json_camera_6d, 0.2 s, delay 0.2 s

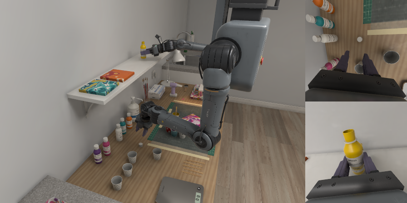R -72 -372 1511, -95 14 29, 20 -45 87, 42. L -71 185 1231, -23 71 67, 79 53 -30, 42. Base. Camera 888, 0 -89 -46
{"right": {"position": [-0.072, -0.372, 1.511], "rotation": [-0.250, -0.883, -0.396, 0.198, -0.447, 0.872], "gripper": 0.042}, "left": {"position": [-0.071, 0.185, 1.231], "rotation": [0.564, -0.461, 0.685, 0.794, 0.531, -0.296], "gripper": 0.042}, "base": [0.000, 0.000, 0.000]}

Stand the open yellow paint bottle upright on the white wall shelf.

{"right": {"position": [-0.072, -0.362, 1.516], "rotation": [-0.250, -0.884, -0.396, 0.198, -0.447, 0.872], "gripper": 0.039}, "left": {"position": [-0.071, 0.185, 1.231], "rotation": [0.564, -0.461, 0.685, 0.794, 0.531, -0.296], "gripper": 0.042}, "base": [0.000, 0.000, 0.000]}
